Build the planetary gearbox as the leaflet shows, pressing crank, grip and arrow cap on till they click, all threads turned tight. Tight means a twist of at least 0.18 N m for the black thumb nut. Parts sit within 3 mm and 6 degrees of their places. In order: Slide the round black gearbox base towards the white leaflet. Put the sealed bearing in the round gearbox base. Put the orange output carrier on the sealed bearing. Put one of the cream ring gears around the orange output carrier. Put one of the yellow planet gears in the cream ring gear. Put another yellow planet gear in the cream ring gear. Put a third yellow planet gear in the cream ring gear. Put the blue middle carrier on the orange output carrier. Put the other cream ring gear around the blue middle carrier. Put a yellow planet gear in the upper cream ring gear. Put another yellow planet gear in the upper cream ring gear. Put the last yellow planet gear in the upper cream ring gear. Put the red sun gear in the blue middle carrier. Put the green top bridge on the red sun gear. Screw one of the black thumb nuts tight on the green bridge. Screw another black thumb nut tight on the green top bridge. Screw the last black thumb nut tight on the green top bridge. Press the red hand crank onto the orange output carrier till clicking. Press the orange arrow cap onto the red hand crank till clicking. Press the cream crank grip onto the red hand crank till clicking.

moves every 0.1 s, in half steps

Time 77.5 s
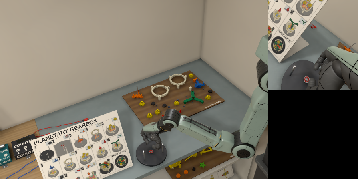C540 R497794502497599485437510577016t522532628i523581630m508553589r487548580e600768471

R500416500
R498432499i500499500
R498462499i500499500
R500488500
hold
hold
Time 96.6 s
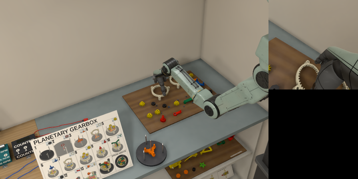C540 R516794615500600499468501595082t520487647i519623649m507552589r487548579e578750517

R505528542
hold
hold
hold
hold
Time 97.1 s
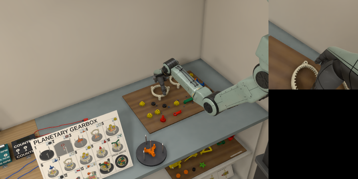C540 R517796619500600500468500595082t520487647i519623649m507552589r487548579e578748520

hold
hold
R500500500i502503499m500500505
Ri505503500m499506527
Ri508503500m499526549
Ri508503500m501564550
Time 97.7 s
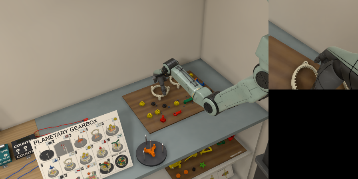C540 R516797619500600500468500595086t520487647i525625649m506559620r487548579e578748520

Ri506501500m502564529
Rm501539507
Rm501517500
hold
R500502500
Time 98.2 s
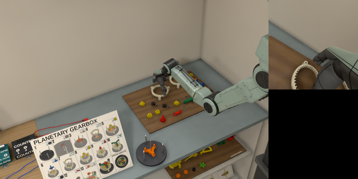C540 R516797619500600500468500595115t520487648i531625649m508625650r487548579e578748520

R500514500500502500500m500501500
R500528500
R500532500
R500528500
R500516500
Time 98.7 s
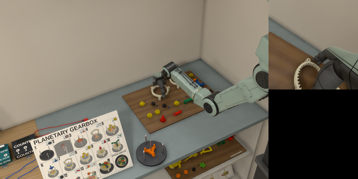C540 R516803619500600500469500595115t520487647i531625649m508626650r487548579e578748520

hold
hold
Rt500502500i500499500m500498500
Rt500505501i500495501m500495500
Rt500506501m500495500
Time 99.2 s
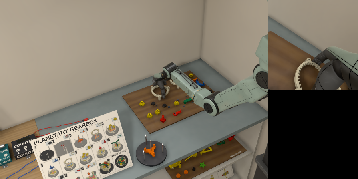C540 R516803619500600500469500595111t520490648i530618651m508622650r487548579e578748520

Rt500507501i500499499m500495500
Rt500502500i500506498m500495500
Rm500495500
Rm500495500
Rm500495500
Rt500506501i501503499m500499500
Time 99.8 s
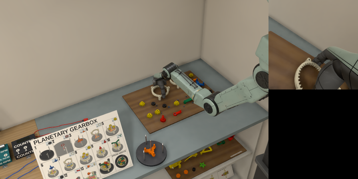C540 R516803619500600500469500595107t520492648i530619651m508615650r487548579e578748520

Rt500512502i500501500m500497500r500500498
Rt500517502i500498500m500494500r500500496
Rt500516502i500497501m500492500
Ri500495501m500490500r500500496
Rm500489500r500500497
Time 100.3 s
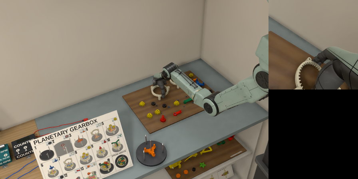C540 R516803619500600500469500595103t520496649i530619651m508617649r487548575e578748520

Rt499514502r500500497
Rr500501497
hold
R500496500r500501497
R500470500
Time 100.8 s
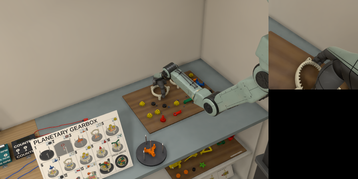C540 R516803619500600500469500595103t520496649i530618651m508617649r487549570e578748520

R500440497r500501498
R498416480
R494410457501496498500r500502499
R488434429501476498500
R484466408498456499500
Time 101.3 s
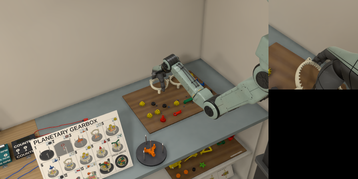C540 R515784610500600501462499592102t520496649i531618651m508617649r487552568e579751516

R483484394498450499500
R480488387497452500500
R479492383497454500500
R478492383498456499500
R480492384497456498500
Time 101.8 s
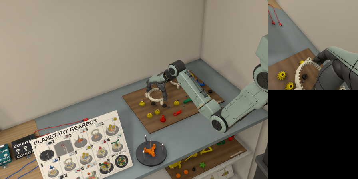C540 R510780579500600502426499567102t520496649i531618651m508617649r487552568e585760502

R481492383496454499500
R480492381497454500500
R478492383497456500500
R478492383497456500500
R480492384497456500500
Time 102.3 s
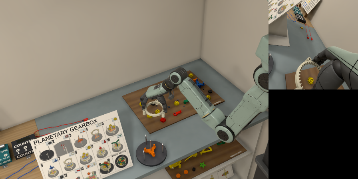C540 R505777547500600502405500530102t520496649i531618651m508617649r487552568e589764491

R478492383497454500500
R480492381497454498500
R480492381497456498500
R480494384497456500500
R483500397497454500500
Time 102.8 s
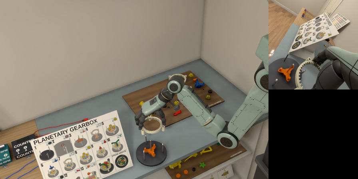C540 R499775515500600502401501489102t520496649i531618651m508617649r487552568e589765484

R486508412497458500500
R489526437497474500500
R493540461
R497528482
R499510494
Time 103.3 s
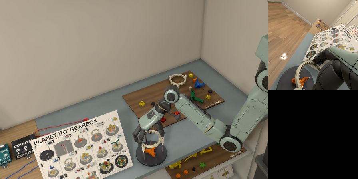C540 R497781500500600501405501469102t520496649i531618651m508617649r487552568e590766480

hold
hold
R500502500
R500504500499496502500
R500504500
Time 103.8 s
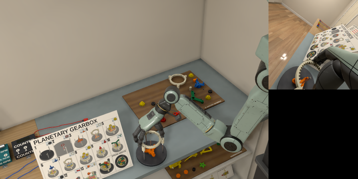C540 R497782500500600500405500468102t520496649i531618651m508617649r487552568e591766480

R499504502
R500506500t500513502i499496501m500489501
R500508500
R500510500
R500512500
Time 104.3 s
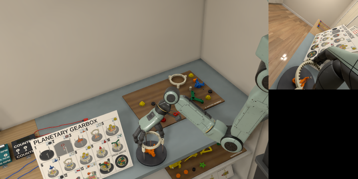C540 R497783500499600500405499467103t520495649i530618651m508616650r487552568e591766479

R500500500
R502496501
hold
hold
hold
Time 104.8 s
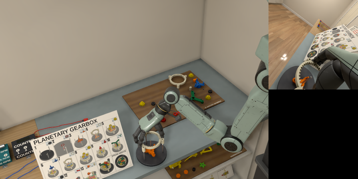C540 R497783500500600500405500467103t520495649i530618651m508616650r487552568e591766479

hold
hold
R500504500
R500508500
R500508500502498501500
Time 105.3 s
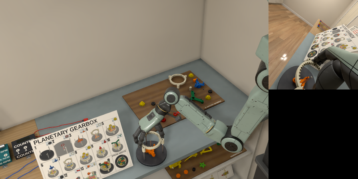C540 R497784500499600500406499467103t520495649i530618651m508616650r487552568e591766479

R500512500
R500514500
R500516500
R501512498500500500500
R501508498
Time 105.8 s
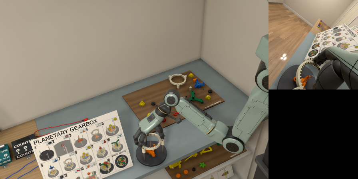C540 R497786500499600501406499467103t520495649i530618651m508616650r487552568e593767479

R501506498t498514501
hold
hold
hold
R501522498
R501542498
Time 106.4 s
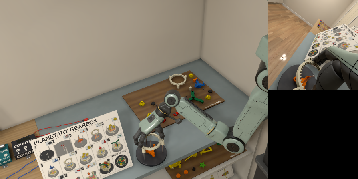C540 R497788500499600501406499467103t520495648i530618651m508616650r487552568e594767478

R500548500
R500546500
R500536500
R500526500
R500520500
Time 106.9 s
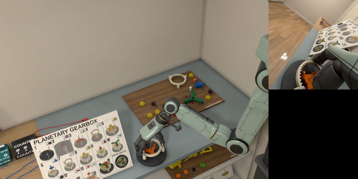C540 R497799500499600501406500467103t520495648i530618651m508616650r487552568e597768476

R500516500
R500510500
hold
hold
Rt498511501i500497500m501493500
Rt499503500i500499500m500498500
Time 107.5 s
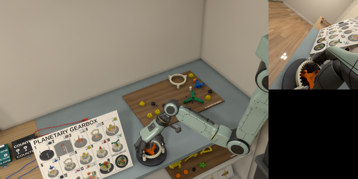C540 R497802500499600501406499467103t520495648i530617651m508616650r487552568e598768476

Rt500499500i500501500m500501500
hold
Ri500501500m500501500
Rt500499500m500501500
Rt500497500i500501500m500503500
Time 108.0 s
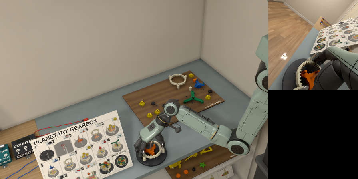C540 R497802500499600501406499467107t520493648i530620651m508618650r487552568e598768476

Rt500494499i500502499m500506500r500499503
Ri500504499m500506500r500499506
Rt500498500r500499506
Ri501506498r500499506
Rr500498505
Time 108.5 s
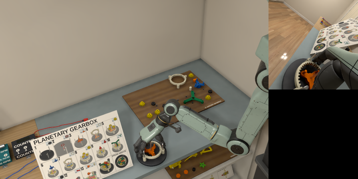C540 R497802500499600501406500467115t520487647i530622650m508624650r487550575e598768476

Rr500498504
Rr500499503
Ri500503499
hold
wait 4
R500496500
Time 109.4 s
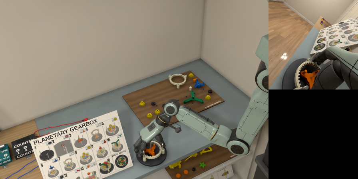C540 R497802500499600501406500467115t520487648i531623650m508624650r487548580e598768476

R500476500
R500452500
R500444500
R500450500
R500470500
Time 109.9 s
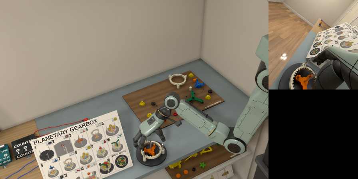C540 R497790500499600501406499467115t520487648i531623650m508625650r487548580e594767478

hold
hold
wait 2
Ri499502499m500492500
Ri495502499m499465493
Ri492503499m499438468
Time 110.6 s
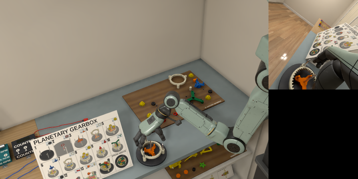C540 R497789500499600501406500467103t520487648i527621650m508598646r487548580e594767478

Ri492504498m500444448
Ri495503499m498469454
Rm500490478
Ri498500500m501497492
Rm501500494
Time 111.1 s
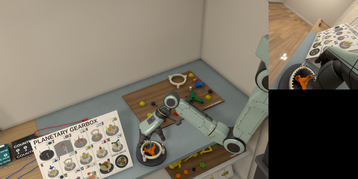C540 R497789500499600501406500467082t520487648i520624649m507552593r487548580e594767478

Rm501500495
R503496502t500505501i500499500
R509476517t500509501i500496501
R517460537t500511500i500493501
R530468565497506500500t499510500i499491501
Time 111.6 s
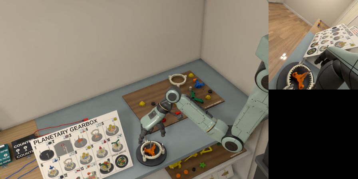C540 R499784506499600501406499467068t520499649i520618650m508552590r487548580e592766480

R541488587497512500500t499510500i499490500
R546500596497514500500t500510500i500490500
R546504596497512500500t500511500i500490500
R546504596497510500500t500511500i500490500
R546506596497510500500t500511500i500490500
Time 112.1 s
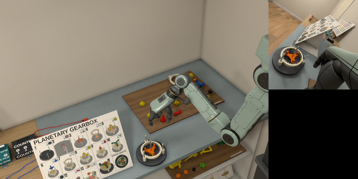C540 R512784532497600497402497478043t519515649i519601650m508552590r487548580e594766487

R546506596498510499500t500510500i500489500
R546504596498512499500t500509500i500489500
R546504596498512499500t500509500i500489500
R546504596497510500500t500509500i501490500
R546504596497510500500t500504500
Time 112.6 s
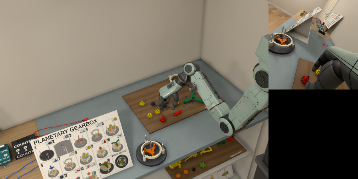C540 R525785559496600494401496489020t519529649i520585650m508552590r487548580e594762500

R546504596498510499500t500502499i500496499m500500499r500500499
R545504595498512499500t500499500i500499500m499500500r499500500
R545506595499512502500t500503500i500497500m500500501r500500501
R544514592499512502500m500500501r500500501
R541526584500510500500m500501500r501500500
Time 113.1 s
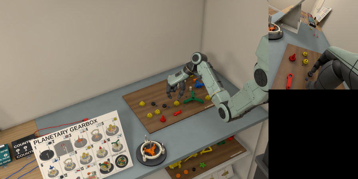C540 R537788585495599491400495499015t519532649i520580650m508552590r486548580e596756515

R529542557501506498500t501508498i501492498m500500497r500500497
R513548528t500499500i500501500m500501500r500500499
R502532510t500503500i500497500m500500499
Rt499497501i499503501m500500502r500500502
R500500500t500502500i500499500m500500501r500500501
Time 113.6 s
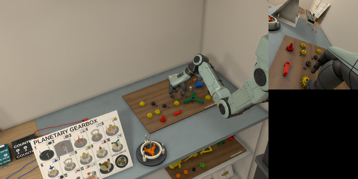C540 R540796591495600492400495501012t520535648i520578650m508552589r487548580e597754520

R501500498500500500500t500498500i500501500m500500501
R501504498
R498516499500502500500
R498530499499504502500
R501536498
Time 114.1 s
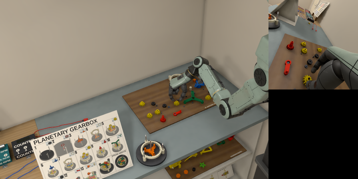C540 R540800591494599491400495503014t519533648i521579650m508553589r487548580e597754519

R501532498500502500500
R500520500
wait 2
Rt500501500
Rt500504500i500497500
hold
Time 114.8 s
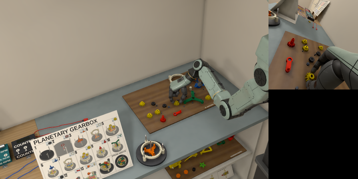C540 R540804591494599491400495503012t520534648i521578650m508553589r487548580e598755518

Rt500504500i500497500
Rt500498500i500496500
hold
Ri501496500
Ri501496500
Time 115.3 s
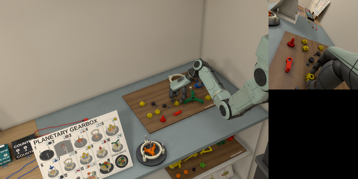C540 R540804591494599491400495503011t519533649i521574650m508553589r487548580e598755518

Ri500496500
Ri500495500
Ri500495500
Ri501494500
Rt500502500i500498499
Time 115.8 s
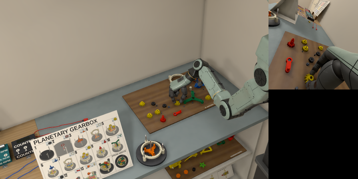C540 R540803591494599491400495503010t519532649i521569651m508553589r487548580e598755518

Rt501506499i501495498m500500498r500500498
Rt501507499i501495498m500500496r500500496
hold
Rt500505499m500500496r500500496
Rm500500496r500500497
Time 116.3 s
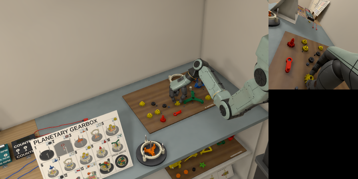C540 R540803591494599491400495503006t520535648i522568650m508553585r487548575e598755518

hold
R498498499i501495498m500500497r500501498
R498472496
R495442491
R484428472500496500500
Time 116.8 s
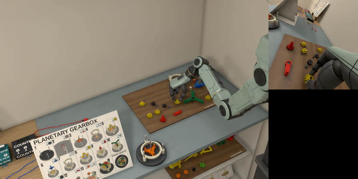C540 R540797590494599491400495503006t520535648i522568650m508553581r487549572e598755518

R470432451500492500500i500495499m500500499r500501499
R460450432500484500500
R453466421498478499500
R448476415497478500500
R449478413497480500500
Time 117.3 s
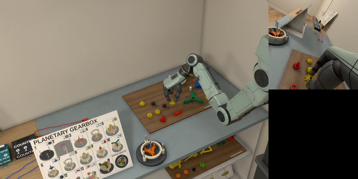C540 R529784572496600491401495488006t519535648i522567650m508553580r487550571e593758511

R450480412497482500500
R449480413497482500500
R448478412499480502500
R448478412499480502500
R449478413498480499500
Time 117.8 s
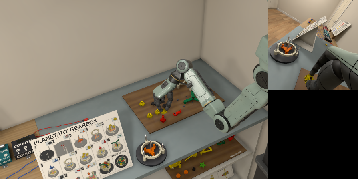C540 R515778547498600491405495471006t519535648i522567650m508553580r487550571e588760503

R449478413498482499500
R448478415499482502500
R449480413499480502500
R449478413497480500500
R449478413497482500500
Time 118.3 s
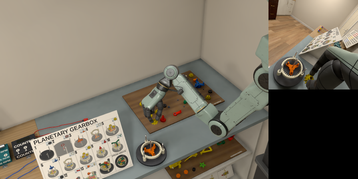C540 R501772522500600490412496454006t519535648i522567650m508553580r487550571e580760497

R449482416499480502500
R453490418499478502500
R459518429497484500500
R470550448499492502500
R484572472499496502500
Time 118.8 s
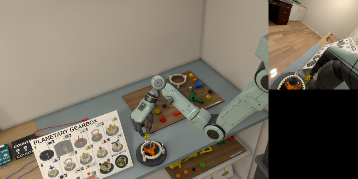C540 R489775502502599490420496440006t519535648i522567650m508553580r487550571e575759491

R496580492
R500576503
R500564503
R502536501
hold
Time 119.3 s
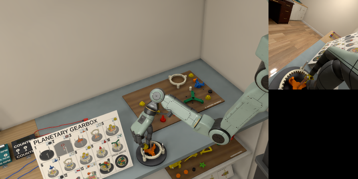C540 R488792501502599489420495440006t519535648i522567650m508553580r487550571e580762488

hold
R500500500
hold
R499502502502500501500
R498502503500502503500
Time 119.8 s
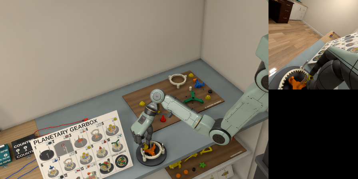C540 R488793501501599490420495440006t519535648i522567650m508553580r487550571e580762487

R500502503500502503500
R502504501
R500508500
R500510500
R500510500
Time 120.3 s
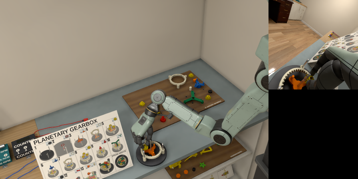C540 R488794501500599490420494441006t519535648i522567650m508553580r487550571e581762487

R500510500
R502512501
R502512501
R500510500
hold
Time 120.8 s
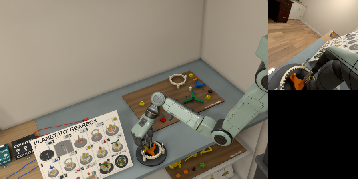C540 R488797501500599490420494441006t519535648i522567650m508553580r487550571e582763487

hold
hold
Rt501502499i501498499
Rt500499500i500499500
Ri500501500
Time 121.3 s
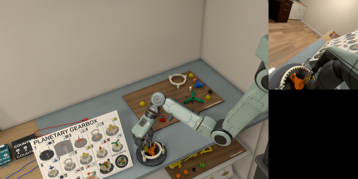C540 R488797501500599490420494441007t520534648i522568650m508553580r487550571e582763487

hold
Rt500499500i500501500
Ri500502500
Rt500496500i499505500
Rt500497500i499505500m500500502r500499502
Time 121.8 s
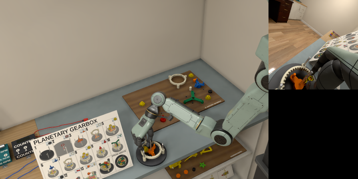C540 R488797501500599490420494441012t519531648i521571650m508553580r487550571e582763487

Rt500499500i499507500m500500506r500499505
Rt500501500m500500506r500499506
Rt500502500m500500506r500499505
Rt500503500m500500503r500499503
Rt500503500m500500502
Rm500500502r500500501
